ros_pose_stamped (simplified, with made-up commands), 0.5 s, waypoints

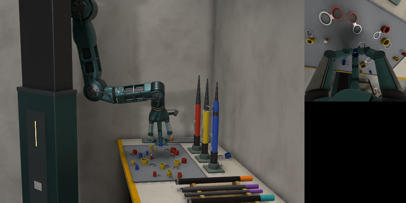R 291 -258 76, -3 -13 -99, -80 -59 10, 14, tips 0 -15 151, 13 8 152, -13 7 151. Base. Camera -1062 -1232 548, 79 59 -17, 61 -80 1
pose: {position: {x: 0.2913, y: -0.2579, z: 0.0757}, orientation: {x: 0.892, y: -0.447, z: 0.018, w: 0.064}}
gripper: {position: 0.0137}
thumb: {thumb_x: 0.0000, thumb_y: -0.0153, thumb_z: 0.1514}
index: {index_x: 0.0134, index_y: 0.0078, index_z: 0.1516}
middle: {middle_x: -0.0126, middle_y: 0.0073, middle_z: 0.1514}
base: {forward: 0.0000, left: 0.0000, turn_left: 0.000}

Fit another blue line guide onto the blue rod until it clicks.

pose: {position: {x: 0.2890, y: -0.3137, z: 0.1559}, orientation: {x: 0.947, y: -0.073, z: 0.065, w: 0.305}}
gripper: {position: 0.0006}
thumb: {thumb_x: 0.0000, thumb_y: -0.0086, thumb_z: 0.1482}
index: {index_x: 0.0038, index_y: 0.0020, index_z: 0.1467}
middle: {middle_x: -0.0035, middle_y: 0.0023, middle_z: 0.1464}
base: {forward: 0.0001, left: 0.0000, turn_left: 0.000}
